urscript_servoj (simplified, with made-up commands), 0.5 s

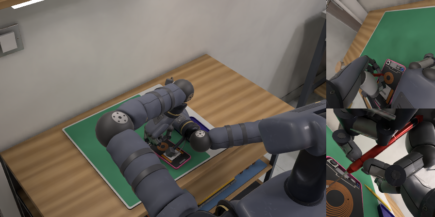R joints 68 15 -91 88 -20 -66 81, 681 36 835, 77 -5 -64, 62 31 73, 0, tips 35 65 102, 21 42 64, 5 40 64, -10 38 59, -22 38 55. L joints 102 17 -109 83 93 -100 143, 548 106 843, -11 -18 -98, -13 -97 19, 0, tips 19 -36 107, 19 -57 108, 6 -45 63, -11 -43 56, -22 -42 51. Torso joints 560. Base. Camera -283 470 1796, 69 -31 -66, -39 -92 2
right: servoj([1.1786, 0.2613, -1.5921, 1.5318, -0.3573, -1.1463, 1.4167])
right: rq_move(255)
right: set_thumb([0.035, 0.065, 0.102])
right: set_index([0.021, 0.042, 0.064])
right: set_middle([0.005, 0.040, 0.064])
right: set_ring([-0.010, 0.038, 0.059])
right: set_little([-0.022, 0.038, 0.055])
left: servoj([1.7884, 0.2905, -1.9075, 1.4475, 1.6222, -1.7471, 2.5043])
left: rq_move(255)
left: set_thumb([0.019, -0.036, 0.107])
left: set_index([0.019, -0.057, 0.108])
left: set_middle([0.006, -0.045, 0.063])
left: set_ring([-0.011, -0.043, 0.056])
left: set_little([-0.022, -0.042, 0.051])
set_torso([0.560])
set_base([0.000, 0.000, 0.0000])

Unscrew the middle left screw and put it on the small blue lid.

right: set_thumb([0.034, 0.065, 0.102])
right: set_index([0.021, 0.042, 0.065])
right: set_little([-0.022, 0.037, 0.055])
left: servoj([1.8084, 0.3176, -1.9092, 1.5087, 1.5635, -1.7097, 2.3372])
left: set_thumb([0.019, -0.044, 0.103])
left: set_index([0.020, -0.052, 0.105])
left: set_ring([-0.011, -0.043, 0.055])
left: set_little([-0.021, -0.042, 0.051])
